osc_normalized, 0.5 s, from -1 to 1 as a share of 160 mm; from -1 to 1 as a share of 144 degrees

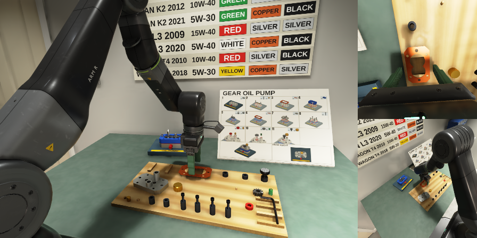R 555 -186 45, 0 1 -100, -100 6 0, 82. Base. Camera -94 -308 410, 93 25 -28, 24 -97 -5

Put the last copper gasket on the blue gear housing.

[-0.005, -0.002, -0.041, 0.000, 0.000, 0.000, -0.48, 0.000, 0.000, 0.000]
